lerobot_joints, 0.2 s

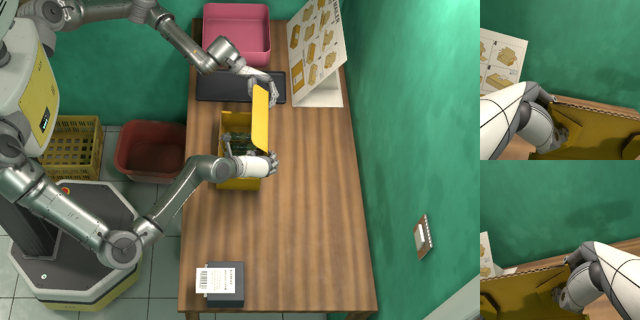R joints 46 30 -54 92 19 -44 105, 759 3 977, 19 74 -64, 97 -25 0, 5, tips 17 42 131, 24 62 133, 7 64 133, -11 75 130. L joints 40 51 -50 97 35 -31 96, 757 189 975, 21 -74 -64, -96 -27 0, 7, tips 17 -42 131, 24 -63 133, 7 -67 134, -12 -76 131. Torso joints 784. Base. Camera 668 -899 2418, 1 52 -85, 100 4 4
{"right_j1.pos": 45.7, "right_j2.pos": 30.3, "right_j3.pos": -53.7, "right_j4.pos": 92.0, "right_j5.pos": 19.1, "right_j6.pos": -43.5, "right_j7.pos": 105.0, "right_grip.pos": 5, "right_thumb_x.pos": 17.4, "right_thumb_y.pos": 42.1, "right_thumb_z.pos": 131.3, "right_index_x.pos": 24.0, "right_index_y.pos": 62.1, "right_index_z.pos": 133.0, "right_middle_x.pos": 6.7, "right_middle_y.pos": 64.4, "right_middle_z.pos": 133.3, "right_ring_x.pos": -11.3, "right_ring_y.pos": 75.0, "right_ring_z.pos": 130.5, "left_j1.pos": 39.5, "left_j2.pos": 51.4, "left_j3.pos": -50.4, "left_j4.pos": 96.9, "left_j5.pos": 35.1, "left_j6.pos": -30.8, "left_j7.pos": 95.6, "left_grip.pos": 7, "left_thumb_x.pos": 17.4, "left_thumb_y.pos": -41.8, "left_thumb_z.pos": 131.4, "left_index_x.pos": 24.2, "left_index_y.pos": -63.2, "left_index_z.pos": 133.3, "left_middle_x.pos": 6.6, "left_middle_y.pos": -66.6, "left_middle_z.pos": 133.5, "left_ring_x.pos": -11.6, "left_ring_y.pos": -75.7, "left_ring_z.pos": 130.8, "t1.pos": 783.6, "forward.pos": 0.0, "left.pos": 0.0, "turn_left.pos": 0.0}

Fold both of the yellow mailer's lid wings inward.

{"right_j1.pos": 45.9, "right_j2.pos": 30.0, "right_j3.pos": -53.8, "right_j4.pos": 91.2, "right_j5.pos": 19.2, "right_j6.pos": -43.2, "right_j7.pos": 104.9, "right_grip.pos": 0, "right_thumb_x.pos": 13.4, "right_thumb_y.pos": 51.1, "right_thumb_z.pos": 128.3, "right_index_x.pos": 23.0, "right_index_y.pos": 56.2, "right_index_z.pos": 131.0, "right_middle_x.pos": 6.7, "right_middle_y.pos": 60.4, "right_middle_z.pos": 132.3, "right_ring_x.pos": -11.3, "right_ring_y.pos": 74.8, "right_ring_z.pos": 130.5, "left_j1.pos": 39.8, "left_j2.pos": 51.0, "left_j3.pos": -50.5, "left_j4.pos": 96.5, "left_j5.pos": 35.1, "left_j6.pos": -30.8, "left_j7.pos": 95.5, "left_grip.pos": 8, "left_thumb_x.pos": 12.4, "left_thumb_y.pos": -40.8, "left_thumb_z.pos": 131.4, "left_index_x.pos": 24.2, "left_index_y.pos": -61.2, "left_index_z.pos": 133.3, "left_middle_x.pos": 6.6, "left_middle_y.pos": -65.6, "left_middle_z.pos": 133.5, "left_ring_x.pos": -11.6, "left_ring_y.pos": -75.6, "left_ring_z.pos": 130.8, "t1.pos": 783.6, "forward.pos": 0.0, "left.pos": 0.1, "turn_left.pos": 0.0}
